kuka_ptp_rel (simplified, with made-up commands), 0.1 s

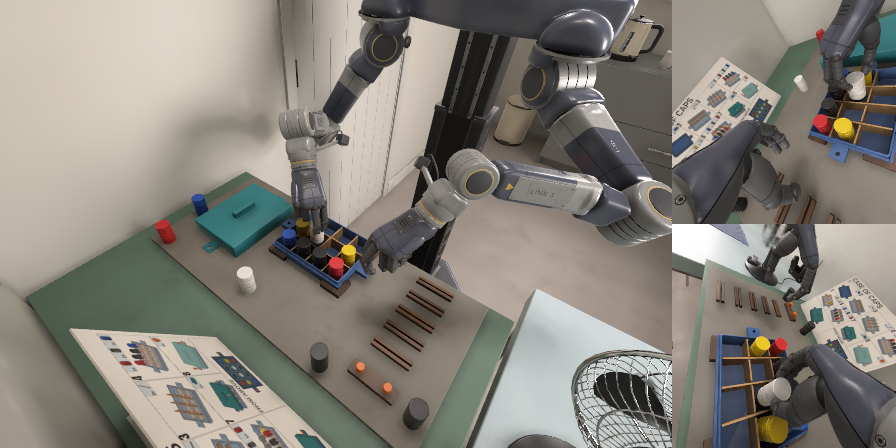R joints 48 33 -62 104 49 -82 -24, 462 -112 107, 0 2 -100, 61 79 2, 27, tips 15 25 124, 24 67 125, 6 68 125, -10 43 56, -22 42 51. L joints 48 67 -85 105 56 -65 20, 495 103 150, 0 0 -100, -82 58 0, 52, tips 14 -13 124, 24 -80 125, 6 -80 125, -10 -40 66, -22 -39 59. Torso joints 599. Base. Camera 888 269 656, -57 -43 -70, -62 79 2

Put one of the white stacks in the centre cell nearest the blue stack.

R: PTP_REL {A1 0.42, A2 -0.99, A3 -0.43, A4 -0.71, A5 -0.59, A6 0.81, A7 -1.10}
R: GRIP(11.7)
L: GRIP(51.7)
